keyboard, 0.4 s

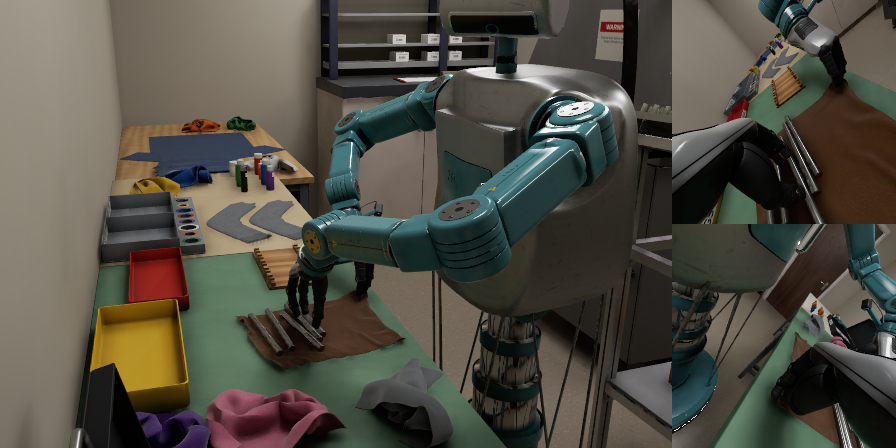R 56 568 1318, 1 100 -6, 24 -6 -97, 0, tips 11 53 119, 21 45 122, 3 58 126. L -52 539 1124, 0 100 2, 49 2 -87, 42, tips 15 -19 125, 22 -75 126, 4 -75 126. Base. Camera 589, 0 31 95, 100 0 0

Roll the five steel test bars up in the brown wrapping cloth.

L> a53 r5 w15 e1 z10 thumb 0 5 0 index 0 -5 0 middle 0 -5 0
